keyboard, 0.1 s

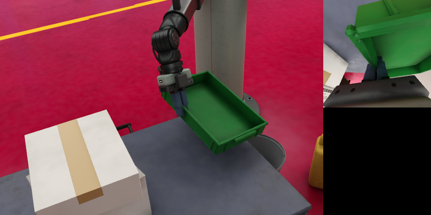R 3 620 836, 15 90 -41, 82 11 56, 9. Camera 1307, -6 58 81, 100 10 0

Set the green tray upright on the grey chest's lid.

> a14 f11 s7 k1 e2 l2 x9
